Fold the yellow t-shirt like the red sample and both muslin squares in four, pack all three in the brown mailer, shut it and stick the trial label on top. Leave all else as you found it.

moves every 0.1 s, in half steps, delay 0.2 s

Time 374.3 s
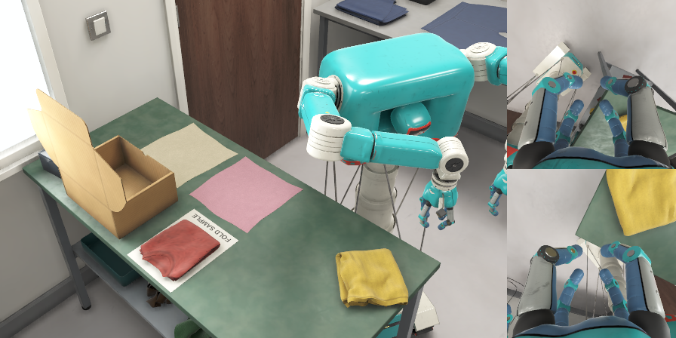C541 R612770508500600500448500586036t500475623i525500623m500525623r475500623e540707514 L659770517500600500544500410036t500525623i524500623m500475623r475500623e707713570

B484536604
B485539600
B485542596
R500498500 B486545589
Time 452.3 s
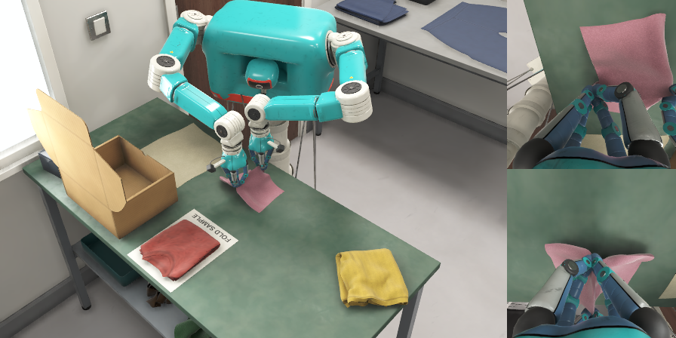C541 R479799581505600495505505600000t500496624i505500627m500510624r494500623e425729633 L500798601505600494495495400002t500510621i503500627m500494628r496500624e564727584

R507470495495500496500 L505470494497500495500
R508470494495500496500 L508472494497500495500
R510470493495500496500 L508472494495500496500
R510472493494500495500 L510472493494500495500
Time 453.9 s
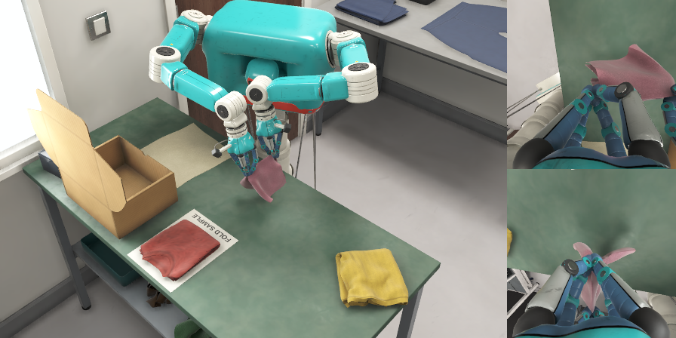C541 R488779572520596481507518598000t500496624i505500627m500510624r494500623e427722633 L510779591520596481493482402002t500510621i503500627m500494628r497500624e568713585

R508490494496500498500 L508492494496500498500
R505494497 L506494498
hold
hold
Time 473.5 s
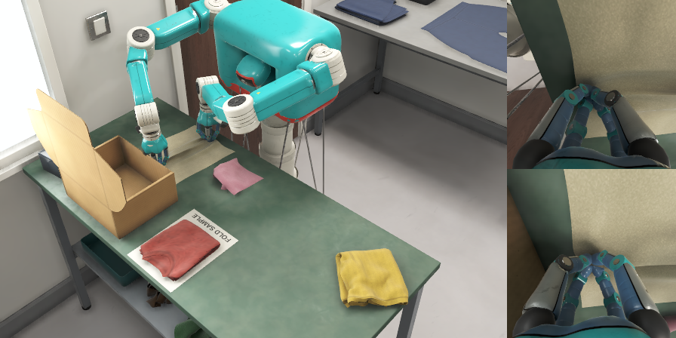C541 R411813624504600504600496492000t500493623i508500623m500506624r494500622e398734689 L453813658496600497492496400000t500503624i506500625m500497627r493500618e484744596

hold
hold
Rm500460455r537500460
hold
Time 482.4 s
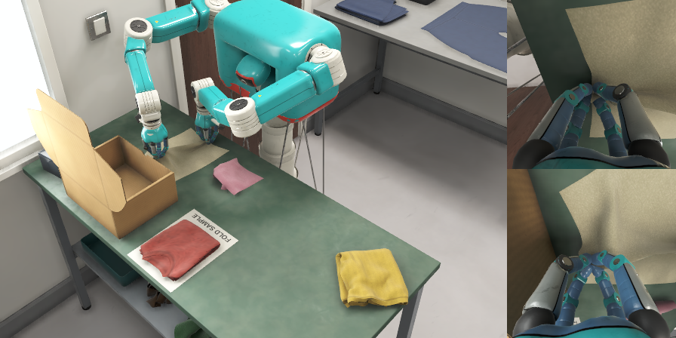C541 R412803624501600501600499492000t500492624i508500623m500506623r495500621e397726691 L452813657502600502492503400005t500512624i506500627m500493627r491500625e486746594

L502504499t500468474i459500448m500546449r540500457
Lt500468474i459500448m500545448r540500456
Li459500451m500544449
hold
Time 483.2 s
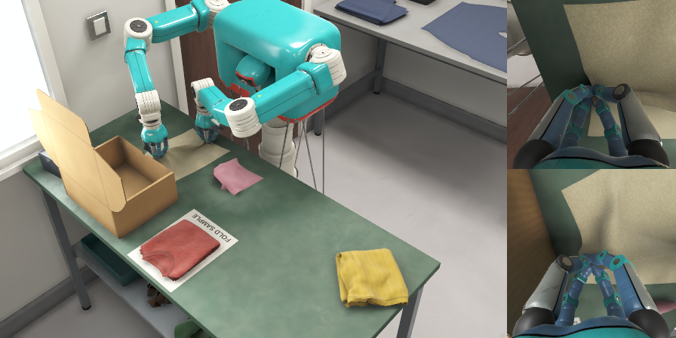C541 R412803624501600501600499492000t500492624i508500623m500506623r495500621e397726691 L452814657502600502492502400000t500509622i504500624m500496625r494500623e486746594

hold
L502494499
L502486499
L500478500498498501500
L500474500
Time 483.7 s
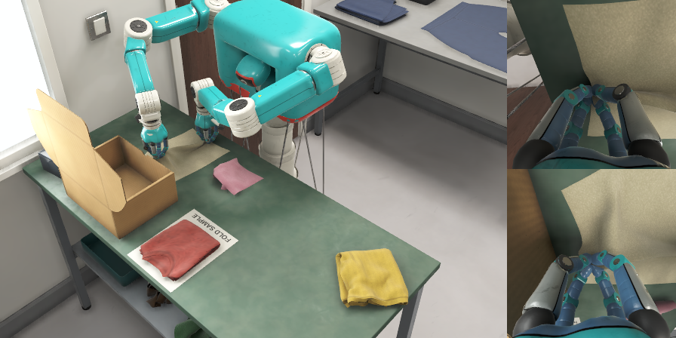C541 R412803624501600501600499492000t500492624i508500623m500506623r495500621e397726691 L452814657502600502492502400000t500509622i504500624m500496625r494500623e486746594

L500472500498500501500
L502470499
L502472499498500501500
L502474499
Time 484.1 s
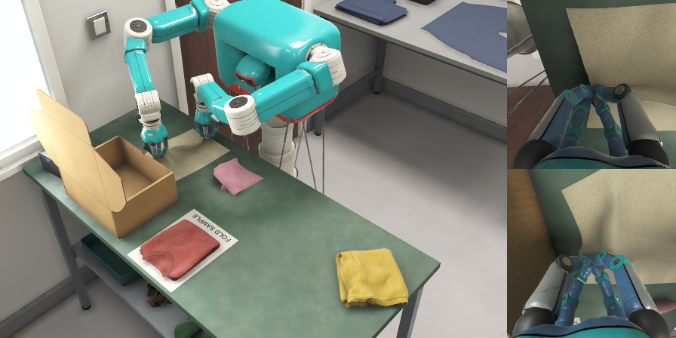C541 R412803624501600501600499492000t500492624i508500623m500506623r495500621e397726691 L452809656501600501493501400000t500509622i504500624m500496625r494500623e485743593

L501478502498500501500
L501484502
L501490502
hold
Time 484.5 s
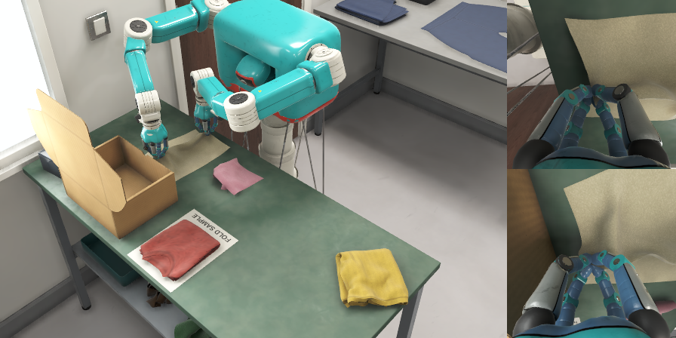C541 R412803624501600501600499492000t500492624i508500623m500506623r495500621e397726691 L452804656500600500493500400000t500509622i504500624m500496625r494500623e485740593

hold
hold
R501496502
R503490500 L503490500
R504480499500498500500 L504482502
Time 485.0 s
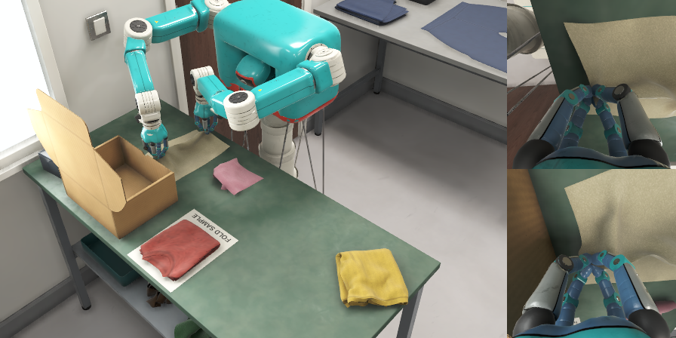C541 R412803624501600501600499492000t500492624i508500623m500506623r495500621e397726691 L452803656500600500493500400000t500509622i504500624m500496625r494500622e485739593

R507474495 L506478501500498500500
R508470494498498501500 L507474500
R510468493498498501500 L509470499
R511466492498498501500 L510466498500498500500
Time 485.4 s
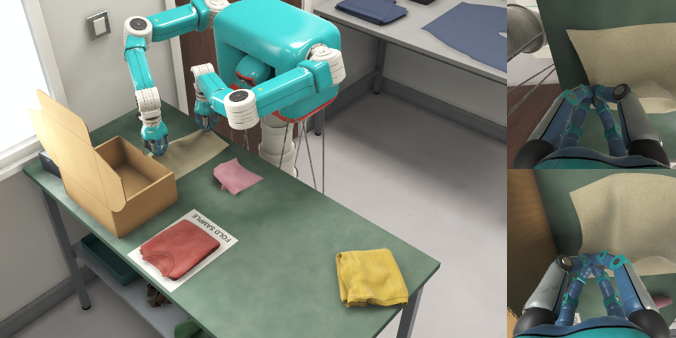C541 R412799623501600501600499493000t500492624i508500623m500506623r495500621e397725690 L453799656501600500494500400000t500509622i504500624m500496625r494500622e485738592

R512464489498496501500 L511466495
R515464487 L513466494500498500500
R517464486500498500500 L514466492
R518464485500496500500 L517468493498498501500
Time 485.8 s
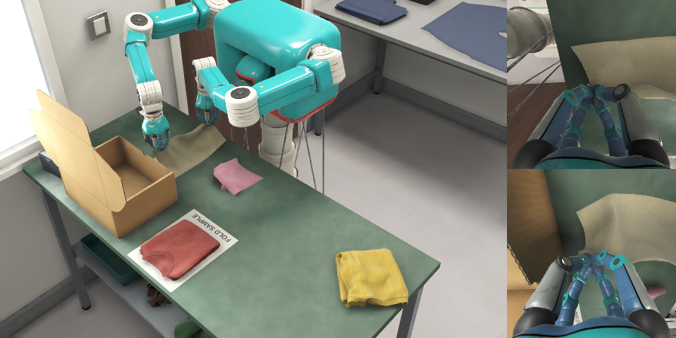C541 R415792621500600500600500495000t500492624i508500623m500506623r494500621e398721690 L455793655500600500495500400000t500509622i504500624m500496625r494500622e486734591

R522466482 L517468490500496500500
R523470481 L520468486
R524472478500498500500 L521472485500498500500
R525474477 L521474485
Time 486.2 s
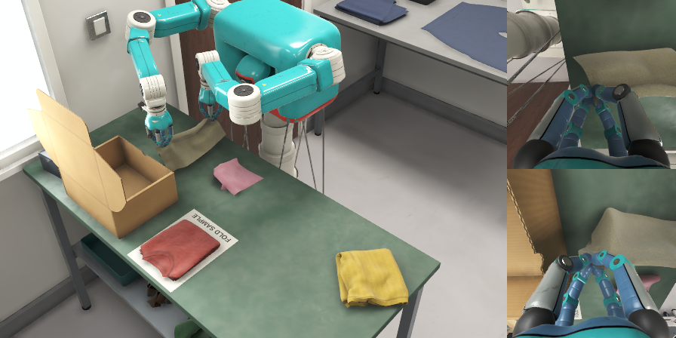C541 R419785617500600500600500497000t500492624i508500623m500506623r494500621e401718687 L458786653500600500497500400000t500509622i504500624m500496625r494500622e488730588

R528476478500498500500 L523476484500498500500r539500458
R524478478 L525478483500498500500
R523484481500498500500 L520482483
R522486482 L517484486
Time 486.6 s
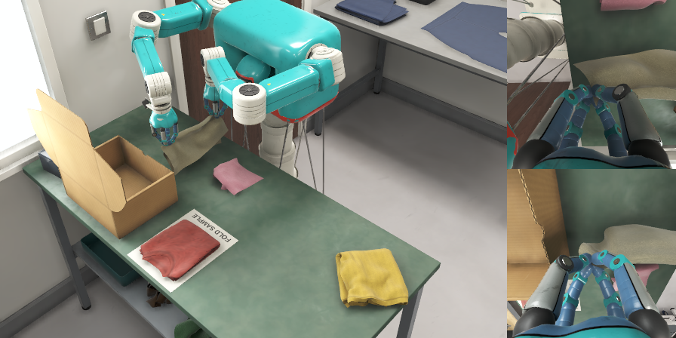C541 R424780612500600500600500498000t500492624i509500623m500506623r495500621e406716682 L463781649500600500499500400000t500509622i504500624m500496625r494500622e491727583

R517488486500498500500m500460456 L516486488500498500500
R513490491 L513490491
R510492493 L508494494
hold
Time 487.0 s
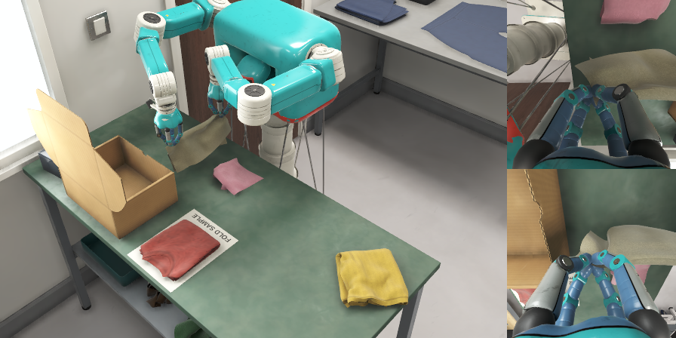C541 R428778608500600501600500500000t500492624i509500623m500506623r495500621e410715678 L466778646500600500500500400000t500509622i504500624m500496625r494500622e494725580

hold
hold
hold
hold
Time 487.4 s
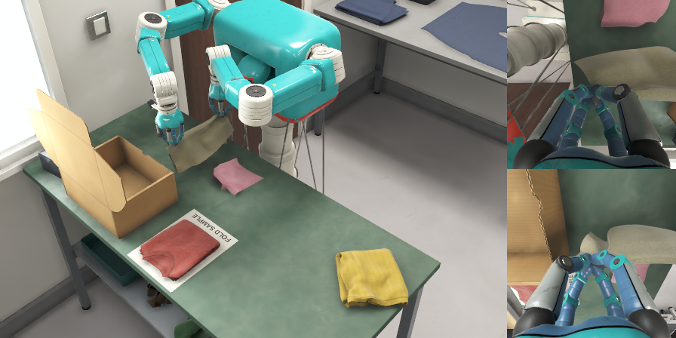C541 R429777607500600501600500500000t500492624i509500623m500506623r495500621e412715677 L467778645500600500500500400000t500509622i504500624m500496625r494500622e495725579

hold
hold
hold
hold
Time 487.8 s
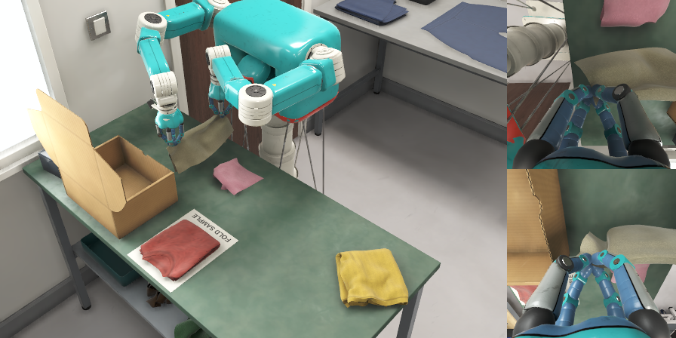C541 R429777607500600500600500500000t500492624i509500623m500506623r495500621e412715677 L467778645500600500500500400000t500509622i504500624m500496625r494500622e495725579

hold
hold
hold
hold
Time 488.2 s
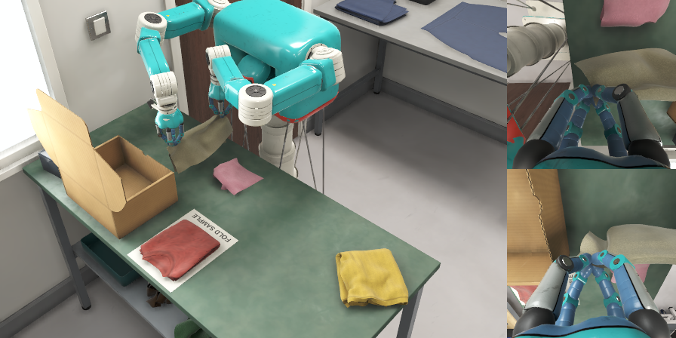C541 R429777607500600500600500500000t500492624i509500623m500506623r495500621e412715677 L467778645500600500500500400000t500509622i504500624m500496625r494500622e495725579

R498506504497500500500 L499504506500502500500
R495514506496500498500 L499512508
R492520510496500498500 L496518512500504500500
R492520510496500498500 L496520512498504501500
R491520511497502495500 L495520513498504501500
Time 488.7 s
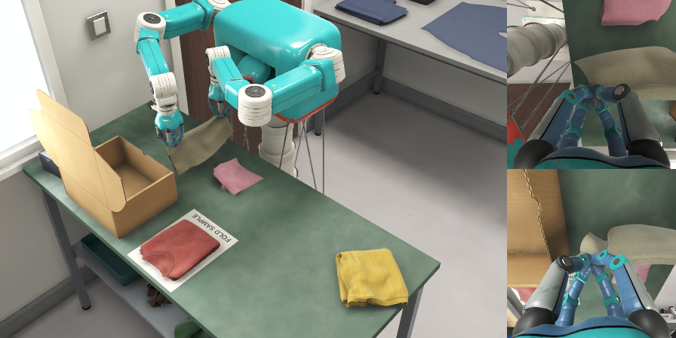C541 R428779608501600499600499499000t500492624i509500623m500506623r495500621e410716678 L467779646500600500499500400000t500509622i504500624m500496625r494500622e494726579

R489522512497502495500 L492520516500506500500
R488522514495500496500 L490520517500506500500
R487520516495500496500 L488520518500504500500
R485518520495500496500 L487520519499502498500
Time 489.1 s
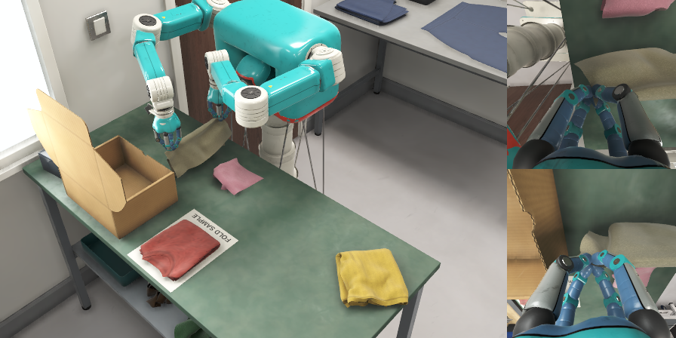C541 R426784610504600496600496499000t500492624i509500623m500506623r495500621e406719681 L465784649500600500495500400000t500509622i504500624m500496625r494500622e492729582

R482516520495500496500 L482520520
R479518522497500495500 L479518522496500498500
R477518523495500493500 L477518526
R475516527494500495500 L475518527498500497500
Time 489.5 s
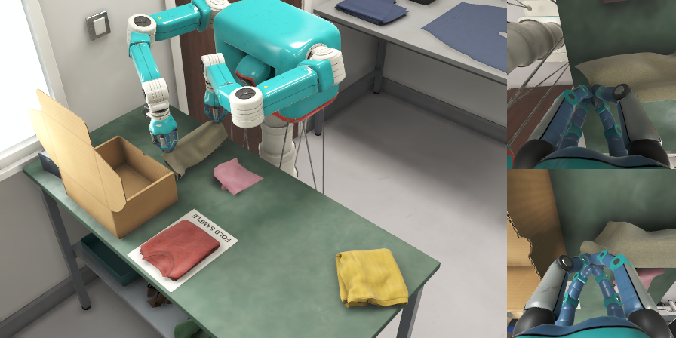C541 R422789613506600493600493499000t500492624i509500623m500506623r495500621e401721686 L462789652501600499493499400000t500509622i504500624m500496625r494500622e489732586

R477516526494500495500 L475518527498500497500
R477518526497500495500 L477518526
R477518523497500495500 L476520524497500500500
R477520523495500496500 L477522523
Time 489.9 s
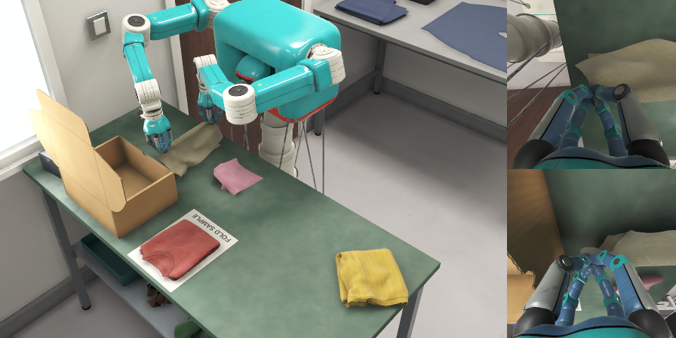C541 R417794618511599489599489499000t500492624i509500623m500506623r495500621e395724694 L456794658503600497493497400000t500509622i504500624m500496625r494500622e484734594

R477520523495500496500 L478522525499500498500
R478522525497500495500 L480522524499500498500
R481522521497500495500 L481522521497500500500
R481522521495500496500 L481522521497500500500
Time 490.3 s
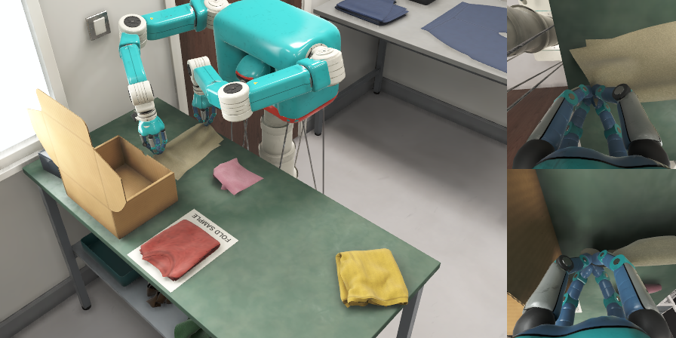C541 R412798623514598486599486499000t500492624i509500623m500506623r495500621e391727700 L451799663505600495493496400000t500509622i504500624m500496625r494500622e480737601

R482520520 L482520520499500498500
R482520520499500498500 L484518519
R484520519499500498500 L487516516e494522526
R485518518 L492510510e497520517
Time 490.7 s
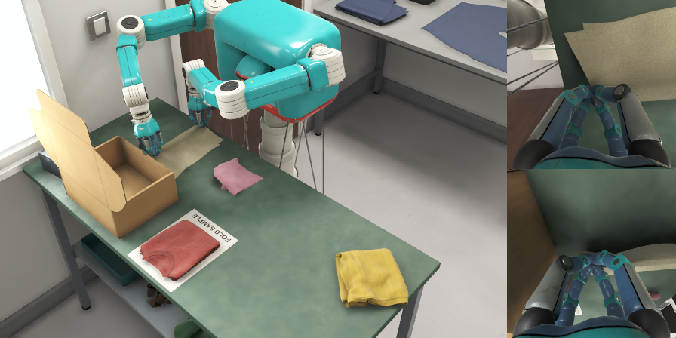C541 R407804628516597483599483500000t500492624i509500623m500506623r495500621e388731706 L446804667506600494493494400000t500509622i504500624m500496625r494500622e478739609

R486516515 L498502504e499508506
R494510509 Le500502503
hold
hold
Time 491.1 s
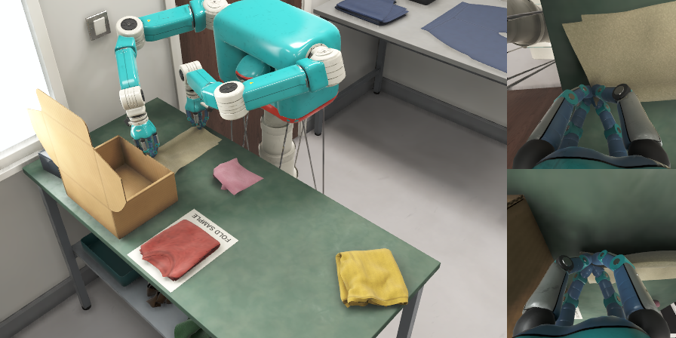C541 R404808631517597483598483500000t500492624i509500623m500506623r495500621e387734709 L444807669506600494493495400000t500509622i504500624m500496625r494500622e477742612

hold
R500496500
hold
hold
hold
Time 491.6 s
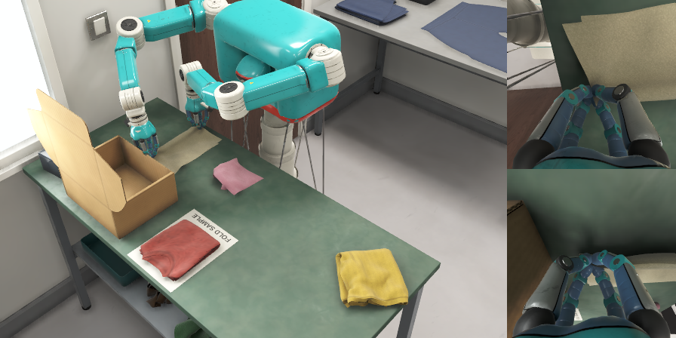C541 R403809632517597483598483499000t500492624i509500623m500506623r495500621e387734709 L444807669506600494493495400000t500508622i504500624m500496625r494500622e477742612

L501498502499500498500
hold
hold
hold
hold
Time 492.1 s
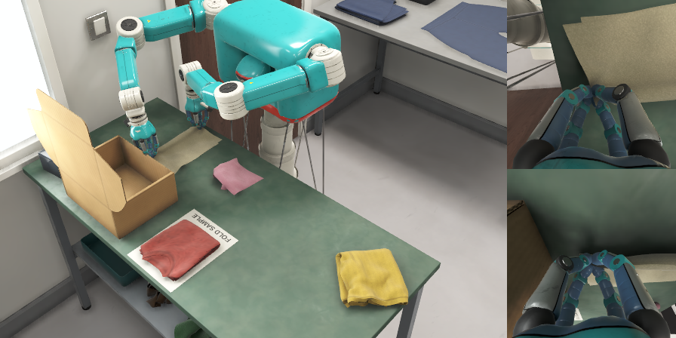C541 R403809631517597483598483500000t500492624i509500623m500506623r495500621e387734709 L444807669507600494493494400000t500509622i504500624m500496625r494500622e477742612

hold
hold
hold
hold
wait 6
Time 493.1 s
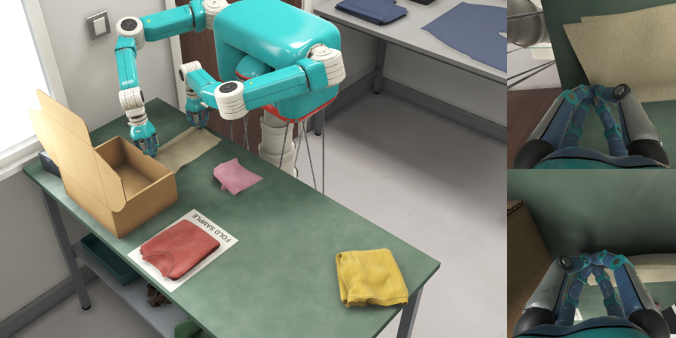C541 R403809631517597483598483500000t500492624i509500623m500506623r495500621e387734709 L444807669507600494493494400000t500509622i504500624m500496625r494500622e477742612

hold
hold
hold
hold
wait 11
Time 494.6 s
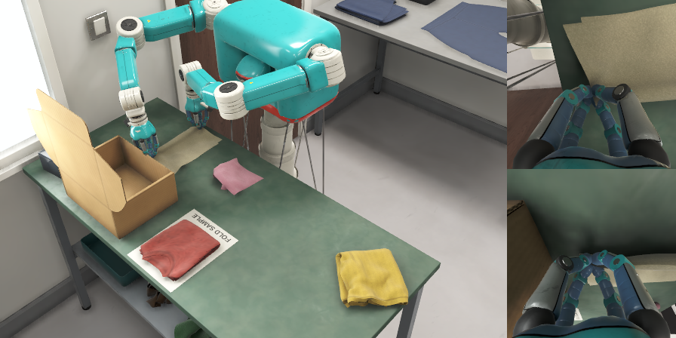C541 R403809631517597483598483500000t500492624i509500623m500506623r495500621e387734709 L444807669507600494493494400000t500509622i504500624m500496625r494500622e477742612

hold
hold
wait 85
R501498502 L500500503502500503500
R500500503501500502500 L498502504505500507500
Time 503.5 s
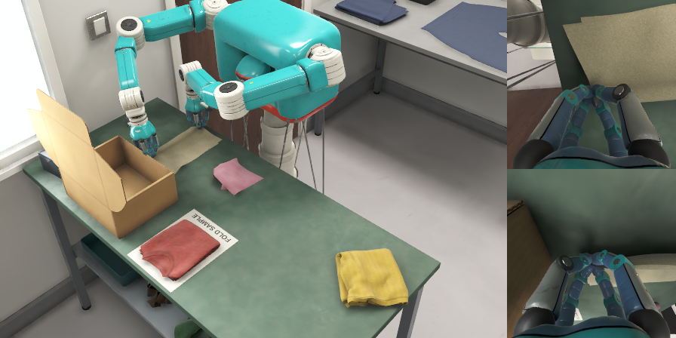C541 R403809631517597483598483500000t500492624i509500623m500506623r495500621e387734709 L444807669507600494493494400000t500509622i504500624m500496625r494500622e477742612

R498502504502500503500 L498506504506500508500
R498500504505500504500 L496508505509500509500
R499500506505500504500 L495508506509502509500
R499502506503500505500 L495508506509502509500
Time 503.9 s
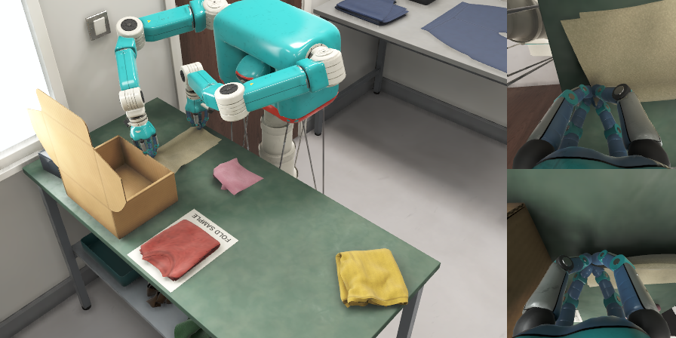C541 R403810632516597484599484499000t500492624i509500623m500506623r495500621e387734709 L443808670503600497493497400000t500509622i504500624m500496625r494500622e478743611

R499502506502500503500 L496506505507500507500
R498500504503500500500 L498504504506500505500
R500500503501500502500
hold
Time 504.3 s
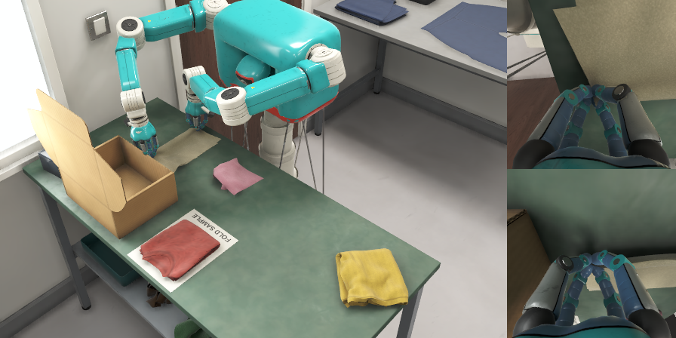C541 R402810633513598487599487499000t500492624i509500623m500506623r495500621e388733708 L442810671497600503492503400000t500509622i504500623m500496625r494500622e479745608

R501496502500500500500
hold
hold
R500498500
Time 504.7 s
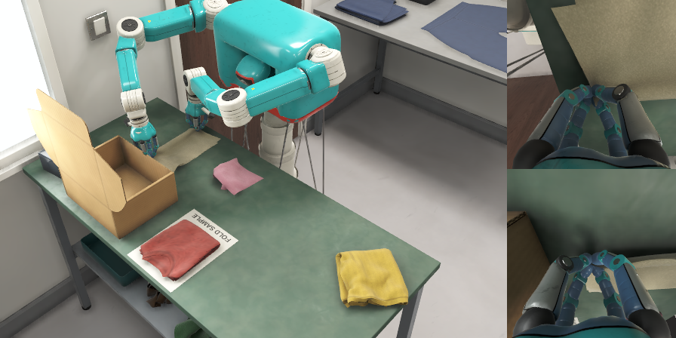C541 R402811633512598488599487499000t500492624i509500623m500506623r495500621e388733708 L442811671496600505492504400000t500508622i504500623m500496625r494500622e479746607

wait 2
Rt500532473i461500460m500461458r535500464 Lt500472476i461500456m500543452r538500460
Rt500520483i472500476m500473475r524500479 Lt500482487i473500475m500530472r527500477
Rt500500495i495500494m500498494r500500496 Lt500500497i499500494m500503492r502500495
Rt500488499i511500500m500514500r485500502 Lt500511501i516500500m500484498r487500501
Rt500486500i513500501m500516501r483500503 Lt500512501i518500500r485500500
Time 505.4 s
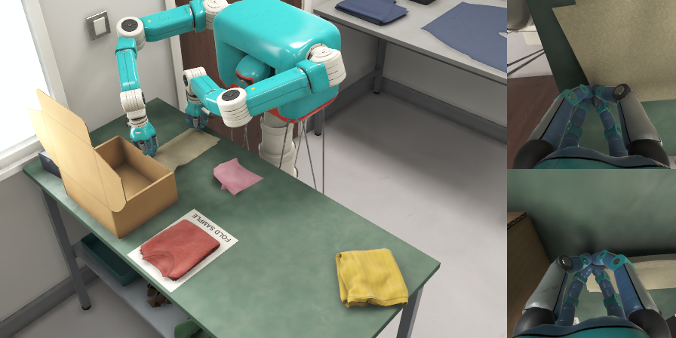C541 R402811633513598488599487499001t500492623i509500623m500506623r495500621e388733708 L442811671496600504492504400001t500509622i504500623m500495625r493500623e479746608

Rt500487501i514500502m500517502r482500504 Lt500512502i518500501r484500501
Rt500495501i507500501m500508501r492500502 Lt500505501i509500501r492500501
Ri501500500m500502500r499500500 Lt500501500i502500501r498500501
Rt500502500r502500500 Lt500499500
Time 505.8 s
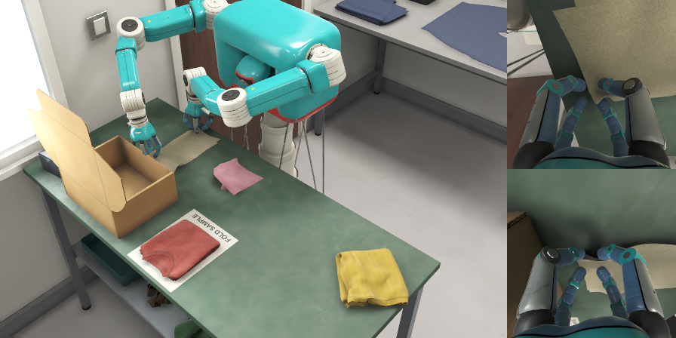C541 R402811633513598488599487499030t500478623i521500623m500521623r478500623e388733708 L442811671496600505492504400027t500522623i521500622m500481623r479500622e479746608

hold
Rt500501500 Lt500499500r501500500
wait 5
R501490502501500502500t500494500i506500500m500506500r494500500 L501484504502500503500t500506500i506500500m500494500r495500500
R501482502502500503500t500487500i513500500m500512500r488500500 L500470507505502507500t500512500i512500500m500487500r488500500
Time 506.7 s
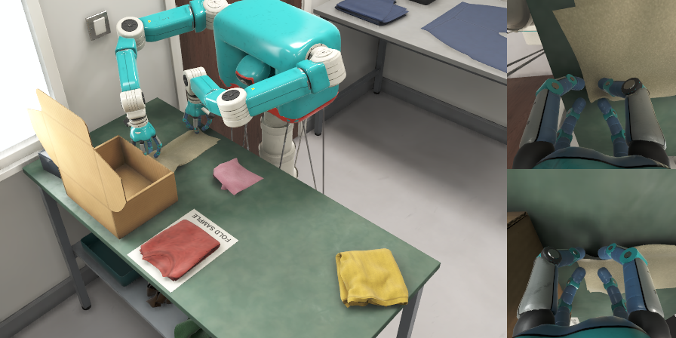C541 R402811633513598488599487499028t500479623i521500623m500521623r479500623e388733708 L442811671496600505492504400027t500521623i521500623m500480624r479500623e479746607

R501476504503500505500i512500500r488500500 L500460507506504508500
R499474506506500505500 L502456506506506508500
R500470507507500507500 L502456503502514503500t500503500
R503466508507500507500 L503458498498520501500
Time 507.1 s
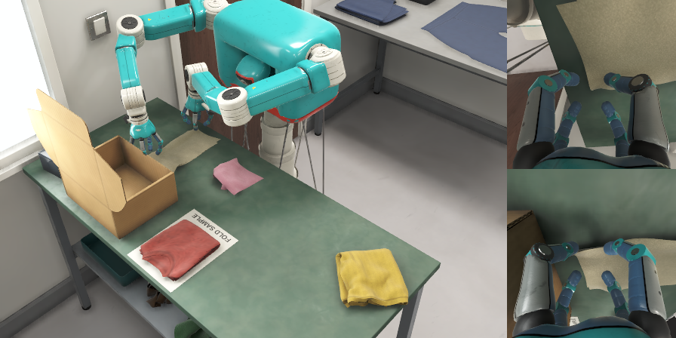C541 R402807634510599490599490498050t500468623i531500623m500531623r469500623e388731707 L441804673491599508490507401048t500531623i531500623m500469624r469500623e480744606

R501462512505498507500 L507460493494524499500
R500462514503498505500 L509460489494524499500
R505462518505498504500 L512464482494526499500
R509462523505498504500 L515466472494526499500
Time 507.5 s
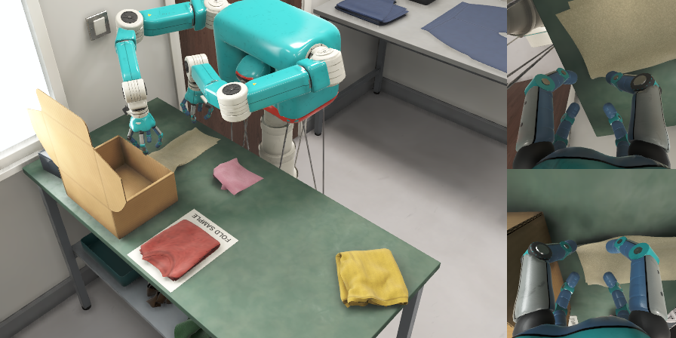C541 R401800636505600494600495499053t500466623i533500623m500533623r467500623e388726707 L442796672492599508475506403053t500533623i533500623m500467624r467500623e479739604

R511464526503498505500 L517472468496524498500
R511466529503498505500 L517476466496522498500
R511470529504498502500 L517482466494520499500
R511474526504498502500 L516488464494518499500
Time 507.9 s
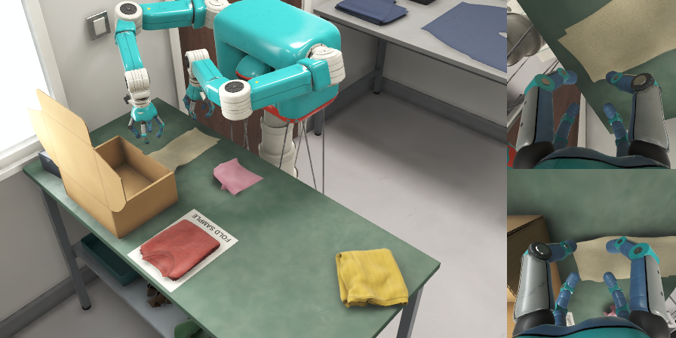C541 R403793641502600497600498500053t500466623i533500623m500533623r467500623e387720710 L445789665494600506457503410053t500533623i533500623m500467624r467500623e481734599

R509478523 L514492468496516498500
R507482520501500502500 L513496474499512498500
R506488513e500486507 L507498485499506498500
hold
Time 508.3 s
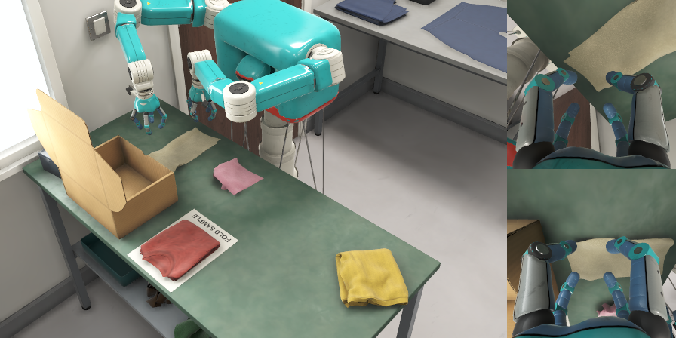C541 R405788646500600500600500501053t500466623i533500623m500533623r467500623e386716714 L449787658496600504445501416053t500533623i533500623m500467624r467500623e484731593

hold
hold
R505500504501498502500 L503498493498506501500
R509502509 L505498482498514501500
